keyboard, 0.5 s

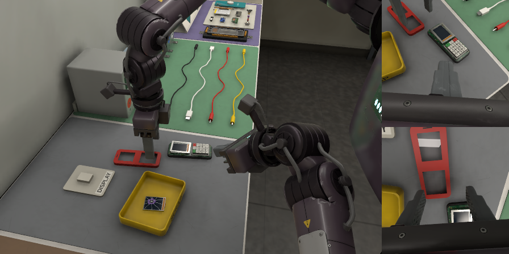R -86 503 529, 1 100 0, 8 0 100, 58. L 70 457 463, -51 64 57, 75 0 66, 0. Base. Camera 544, 1 65 76, 100 -1 0

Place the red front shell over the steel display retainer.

R> a37 f4 s10
